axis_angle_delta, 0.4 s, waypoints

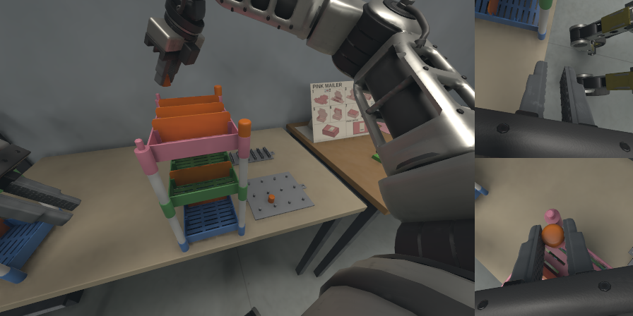R 576 -105 392, 52 37 -77, 57 -82 0, 21. L 368 110 265, -14 -56 -82, -97 25 -1, 16. Base. Head -30 37. Camera 115 -43 470, 69 -40 -61, -50 -86 0

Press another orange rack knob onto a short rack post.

right position: 1.2 1.0 -0.3; rotation: 0.09 -0.74 0.67 0.1; gripper: 0.0
left position: 0.0 0.0 0.0
base: 0.0 0.0 0.0
